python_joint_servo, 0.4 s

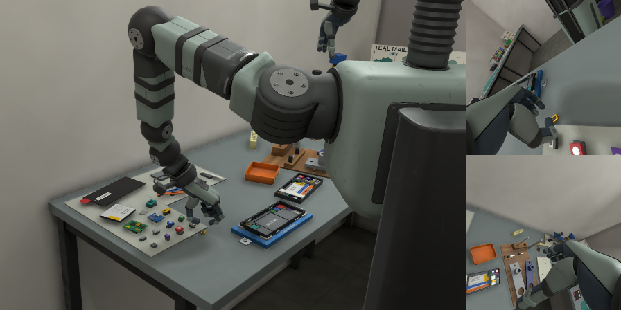R joints 142 -3 57 75 61 -23 -11, 562 12 403, 0 0 -100, 100 0 0, 81, tips 13 -10 103, 18 89 104, 3 90 105, -11 90 102. L joints 121 46 -9 106 -11 -33 -136, 333 322 26, 1 1 -100, 12 99 1, 10, tips 14 -23 91, 15 -55 92, 5 -37 63, -8 -34 56. Torso joints 821. Base. Camera -659 372 618, 92 -10 -38, -9 -99 5
right.servo_j([2.479, -0.046, 1.000, 1.307, 1.065, -0.397, -0.191])
right.gripper.move(0.081)
right.move_thumb(0.013, -0.010, 0.103)
right.move_index(0.018, 0.089, 0.104)
right.move_middle(0.003, 0.090, 0.105)
right.move_ring(-0.011, 0.090, 0.102)
left.servo_j([2.120, 0.810, -0.164, 1.856, -0.197, -0.575, -2.367])
left.gripper.move(0.010)
left.move_thumb(0.014, -0.023, 0.091)
left.move_index(0.015, -0.055, 0.092)
left.move_middle(0.005, -0.037, 0.063)
left.move_ring(-0.008, -0.034, 0.056)
torso.move(0.821)
base.move(0.000, 0.000, 0.000)

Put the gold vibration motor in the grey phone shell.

right.servo_j([2.480, -0.045, 1.001, 1.310, 1.066, -0.397, -0.190])
left.servo_j([2.027, 0.814, -0.110, 1.785, -0.193, -0.614, -2.407])
left.move_middle(0.005, -0.037, 0.062)
left.move_ring(-0.008, -0.034, 0.055)
